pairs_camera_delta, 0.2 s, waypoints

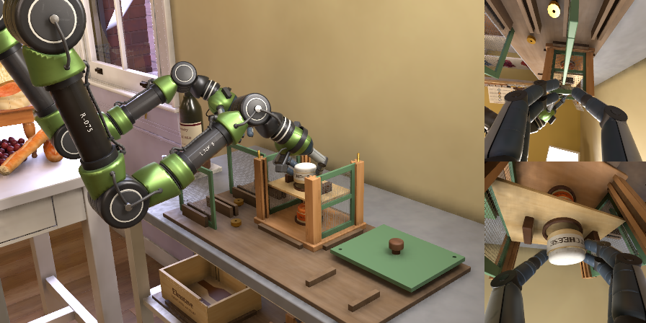R 154 18 1453, 33 55 77, -88 -11 45, 51, tips 0 -33 145, 12 36 147, -12 33 147. L 4 -76 1616, 50 78 -36, 79 -25 56, 18, tips 0 18 145, 12 -17 146, -12 -17 147. Base. Camera 688, -6 -94 -34

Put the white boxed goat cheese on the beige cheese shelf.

R: position x=+4 y=+3 z=+2 rotation rx=+0.2 ry=+0.0 rz=-0.4 grip=-15 thumb thumb_x=+0 thumb_y=+10 thumb_z=-2 index index_x=+0 index_y=-10 index_z=-2 middle middle_x=+0 middle_y=-8 middle_z=-1 | L: position x=-1 y=+0 z=-1 grip=-1 index index_x=+0 index_y=+0 index_z=+0 middle middle_x=+0 middle_y=+0 middle_z=+0 | base forward=+0 left=+0 turn_left=+0.0
